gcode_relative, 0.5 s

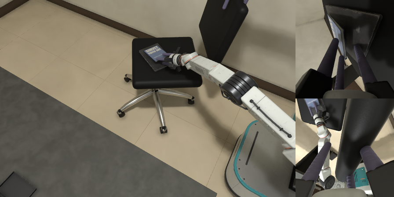R 601 -251 908, 8 6 -99, 7 -100 -6, 72. L 894 -125 525, 83 -18 -52, -51 12 -85, 49. Camera 456 776 1514, 29 -49 -82, -85 -52 0

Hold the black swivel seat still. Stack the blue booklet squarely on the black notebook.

T1 G91 G1 X0.0 Y0.0 Z0.0 A0.0 B0.0 C0.0 S62.0
T2 G91 G1 X-29.5 Y7.0 Z7.3 A0.2 B1.3 C0.0 S48.7
